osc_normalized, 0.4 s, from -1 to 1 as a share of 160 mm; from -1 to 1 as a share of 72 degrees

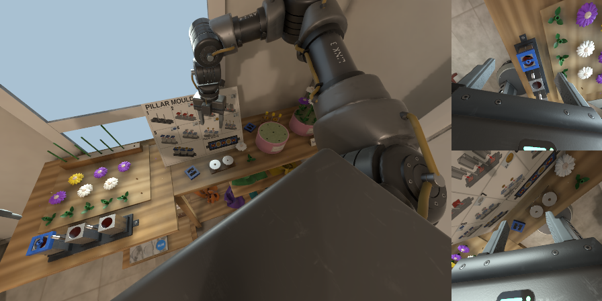R 520 -244 219, -2 2 -100, -74 -68 0, 67. L 481 441 202, 0 0 -100, 68 -74 0, 110. Base. Head -34 54. Camera 112 -40 650, 49 -33 -81, -56 -83 0

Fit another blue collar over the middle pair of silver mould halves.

[-0.097, -0.611, 0.089, 0.034, 0.028, -0.135, -0.23, 0.000, 0.000, 0.000, 0.000, 0.000, 0.000, -1.00, 0.000, 0.000, 0.000, 0.000, 0.000]
